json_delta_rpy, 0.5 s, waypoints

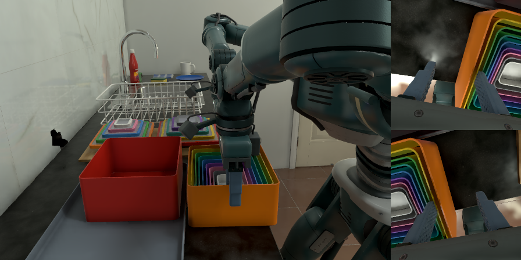R 305 -114 100, 1 1 -100, -3 -100 -1, 59. L 313 138 100, 0 -2 -100, -3 -100 2, 59. Base. Camera 390 679 415, -1 -94 -33, -100 3 -3

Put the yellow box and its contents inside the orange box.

{"right": {"position": {"x": -0.4, "y": 4.5, "z": 1.4}, "rotation": {"roll": -0.9, "pitch": 0.1, "yaw": 0.0}, "grip": 0.53}, "left": {"position": {"x": -1.0, "y": -5.4, "z": 2.1}, "rotation": {"roll": 0.9, "pitch": 0.0, "yaw": 0.1}, "grip": 0.52}}
